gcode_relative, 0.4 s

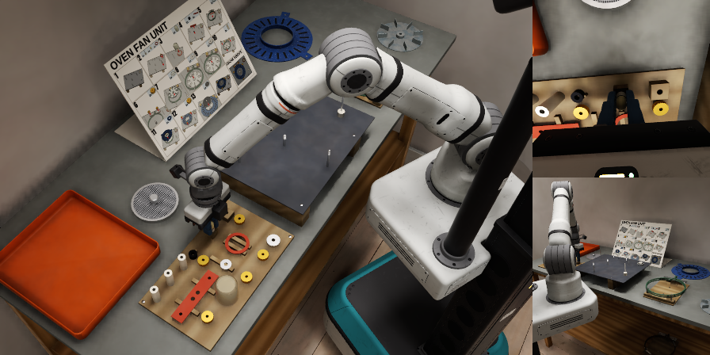R 292 557 41, 0 0 -100, 43 -90 0, 14. Base. Camera -401 826 1170, 52 -32 -79, -52 -85 0

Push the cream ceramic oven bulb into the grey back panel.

G91 G1 X17.6 Y-24.7 Z60.0 A0.0 B0.0 C0.0 S0.4
